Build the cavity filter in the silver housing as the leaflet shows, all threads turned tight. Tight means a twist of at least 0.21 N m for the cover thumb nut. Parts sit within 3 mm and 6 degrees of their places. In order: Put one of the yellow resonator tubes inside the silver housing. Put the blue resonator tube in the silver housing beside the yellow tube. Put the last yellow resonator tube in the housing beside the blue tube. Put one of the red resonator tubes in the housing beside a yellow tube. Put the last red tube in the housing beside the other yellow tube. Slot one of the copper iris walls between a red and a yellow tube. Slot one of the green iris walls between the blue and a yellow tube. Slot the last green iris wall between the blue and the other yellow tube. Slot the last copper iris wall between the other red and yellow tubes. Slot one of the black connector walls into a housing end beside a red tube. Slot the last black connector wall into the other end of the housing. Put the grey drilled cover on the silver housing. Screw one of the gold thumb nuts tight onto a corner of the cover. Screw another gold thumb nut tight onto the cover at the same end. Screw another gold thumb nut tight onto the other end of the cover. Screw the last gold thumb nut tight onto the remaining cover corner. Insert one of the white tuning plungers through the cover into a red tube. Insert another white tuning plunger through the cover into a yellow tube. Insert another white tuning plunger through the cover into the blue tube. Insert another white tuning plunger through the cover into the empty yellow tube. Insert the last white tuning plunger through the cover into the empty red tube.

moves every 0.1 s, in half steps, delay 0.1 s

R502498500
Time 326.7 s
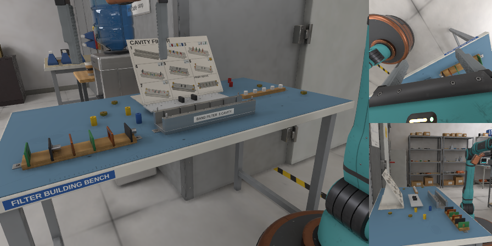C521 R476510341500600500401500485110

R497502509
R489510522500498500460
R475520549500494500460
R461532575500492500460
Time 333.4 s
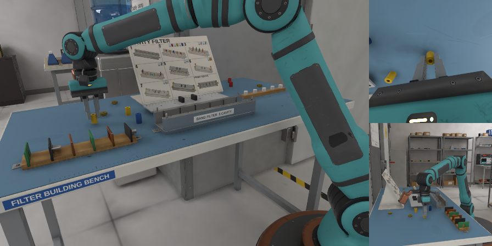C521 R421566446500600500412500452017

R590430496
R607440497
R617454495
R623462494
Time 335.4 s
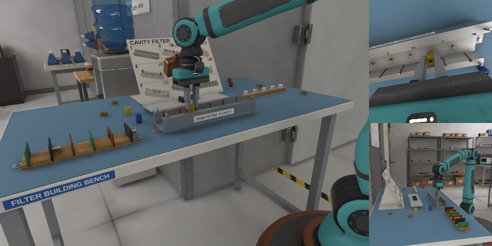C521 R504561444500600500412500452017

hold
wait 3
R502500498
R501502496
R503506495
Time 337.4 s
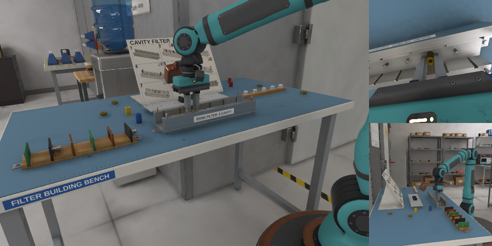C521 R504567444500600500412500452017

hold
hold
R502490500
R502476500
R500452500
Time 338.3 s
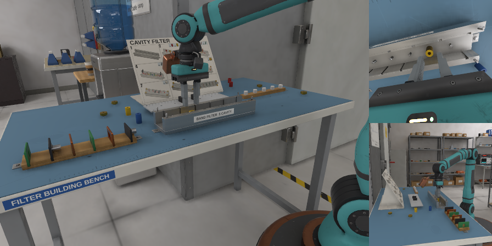C521 R503556444500600500412500452030

R390488512
R384506510
R382514509
R386516510
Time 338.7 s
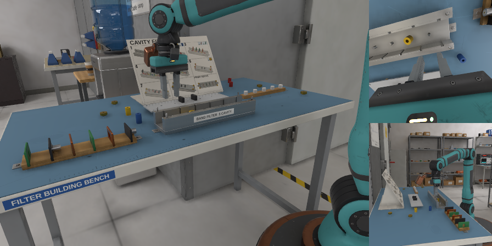C521 R484551446500600500412500452030

R394516509
R410520506
R430524505
R454526503
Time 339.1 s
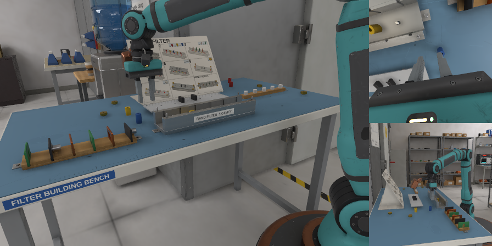C521 R465555448500600500412500452030

R478524502
R494516499
R500508498
R502502498500502500500
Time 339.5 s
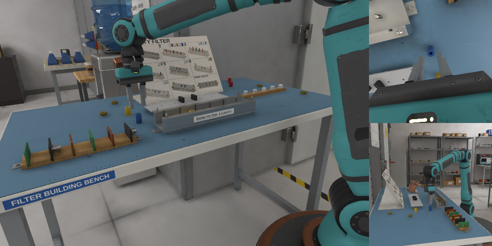C521 R458560448500600500412500452030

R502498498
hold
hold
R502510498
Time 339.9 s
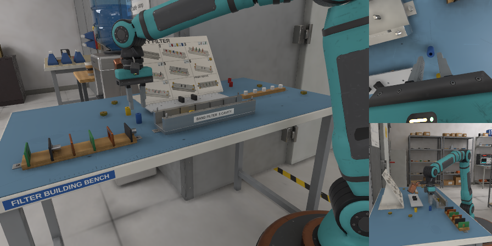C521 R458560448500600500412500453030

R502524498
R502534498
R502536500
R502530500
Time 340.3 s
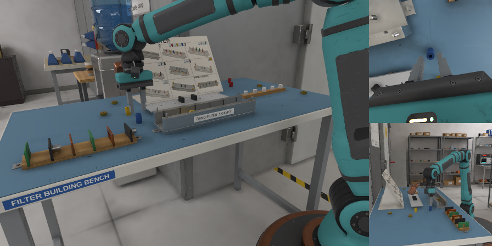C521 R458564448500600500412500453030

R502520500
R502508498
hold
hold
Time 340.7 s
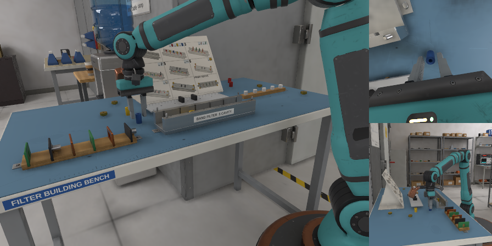C521 R458569448500600500412500453030

R502496500500500502469
hold
hold
hold
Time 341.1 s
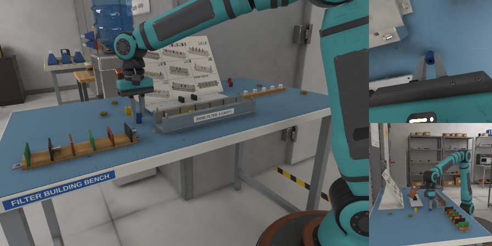C521 R458569448500600500412500453018

R502494498
R504482497
R510466498
R532444499
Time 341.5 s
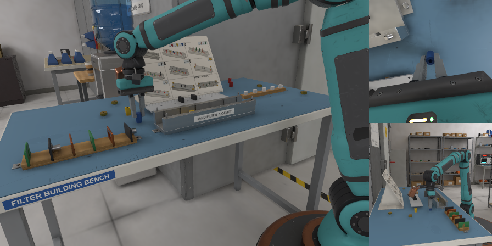C521 R458567448500600500412500453018

R557428501
R585424502
R604432504
R614444504
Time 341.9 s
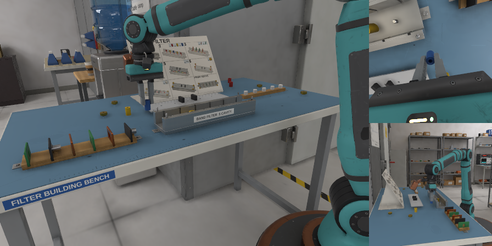C521 R469556448499600500412499453018

R618452503
R622458505
R622464505
R624478504
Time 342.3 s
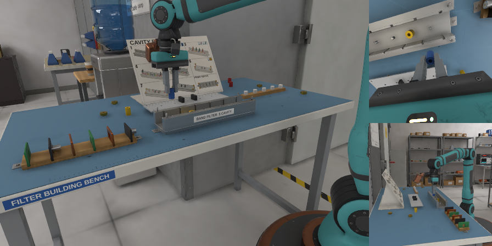C521 R490547450499600500412499453018

R622494503
R610522503
R591548502
R561564500
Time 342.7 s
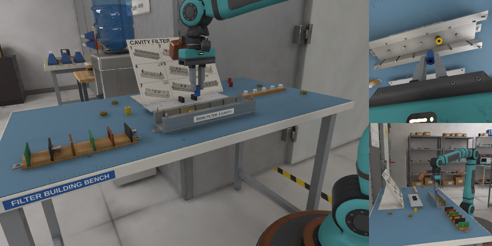C521 R511548450499600500412499453018

R535564501
R514550500
R506534499
R504516497
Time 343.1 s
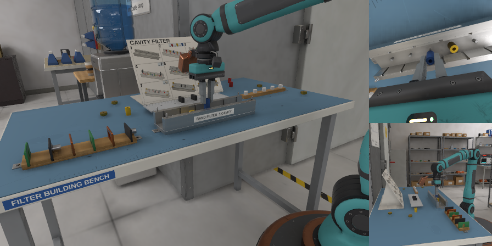C521 R517559451500600500412499453018

hold
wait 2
R500498500
R500504500
R502508500
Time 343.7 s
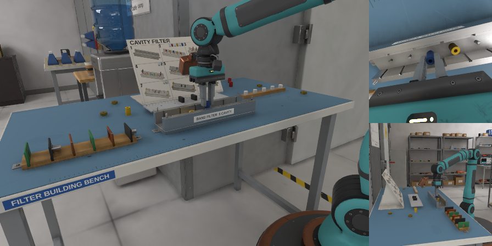C521 R517561451500600500412499453018

R502510498
R502508498
R502508498
R502508500
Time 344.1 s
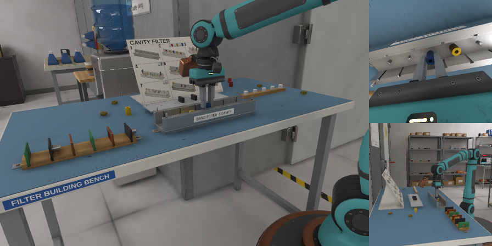C521 R517563451500600500412500453018

R502510500
R502510500
R502510498
R502506498
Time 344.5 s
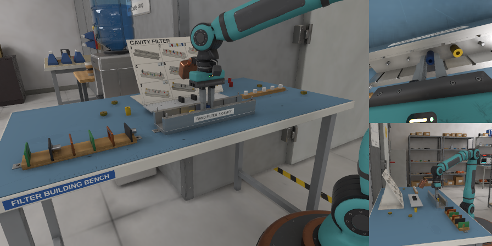C521 R517565451500600500412499453018

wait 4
R502500500
hold
hold
R502502498500500500513
hold
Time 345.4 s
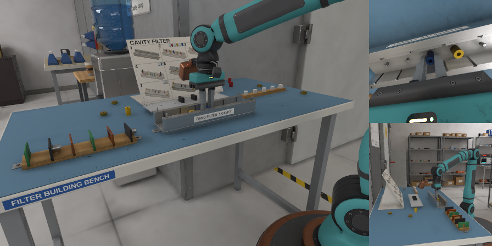C521 R517566451500600500412499453018

hold
hold
R502486500
R502470500
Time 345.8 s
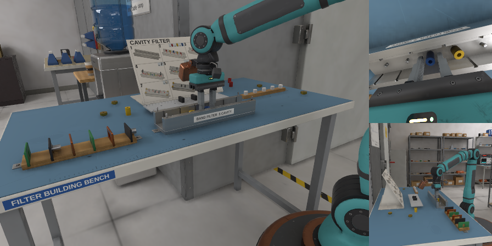C521 R517566451500600500412500453031

R498442498
R489412498
R465396499
R435404500
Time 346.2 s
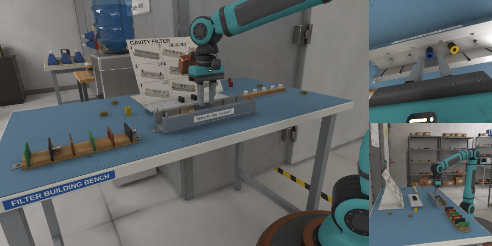C521 R516558451500600500412499453031

R403434501
R381472503
R369502505
R368520511
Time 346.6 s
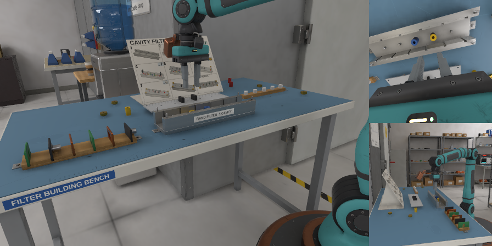C521 R501544451500600500412500453031

R369524519
R373526528
R377526540
R380526550
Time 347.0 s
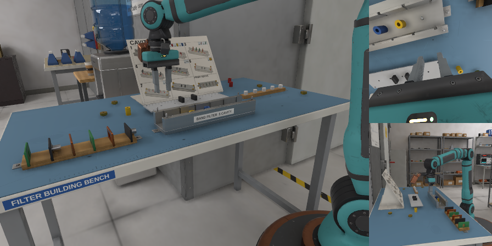C521 R477549454500600500412500453031

R386524557
R392524558
R405526554
R422530545
